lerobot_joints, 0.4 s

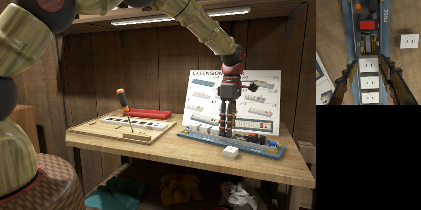R joints 18 38 23 60 0 59 -110, 729 -223 858, -1 0 -100, -100 -3 1, 52. Torso joints 140. Base. Camera -48 -530 1130, 74 64 -21, 65 -76 -2
{"j1.pos": 17.7, "j2.pos": 38.0, "j3.pos": 23.2, "j4.pos": 59.9, "j5.pos": -0.2, "j6.pos": 59.0, "j7.pos": -109.6, "grip.pos": 39, "t1.pos": 139.9, "forward.pos": 0.0, "left.pos": 0.0, "turn_left.pos": 0.0}

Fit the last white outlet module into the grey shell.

{"j1.pos": 17.7, "j2.pos": 37.9, "j3.pos": 23.1, "j4.pos": 60.0, "j5.pos": -0.1, "j6.pos": 59.3, "j7.pos": -109.7, "grip.pos": 45, "t1.pos": 140.1, "forward.pos": 0.0, "left.pos": -0.1, "turn_left.pos": 0.0}
